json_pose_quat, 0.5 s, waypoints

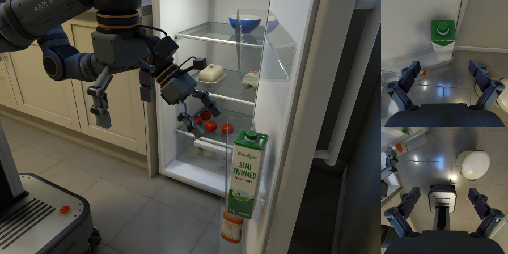R 618 -18 842, 0 0 -100, 0 -100 0, 106. L 687 199 731, 72 6 -69, 8 -100 0, 106. Camera 939 -383 1084, -41 77 -49, 88 48 2
{"right": {"position": [0.618, -0.018, 0.842], "rotation": [0.001, 1.000, 0.000, -0.002], "gripper": 0.106}, "left": {"position": [0.687, 0.199, 0.731], "rotation": [0.016, -0.920, -0.039, -0.391], "gripper": 0.106}}

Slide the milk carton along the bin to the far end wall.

{"right": {"rotation": [0.000, 1.000, 0.000, -0.001]}, "left": {"position": [0.673, 0.197, 0.740], "rotation": [0.017, -0.920, -0.040, -0.389]}}
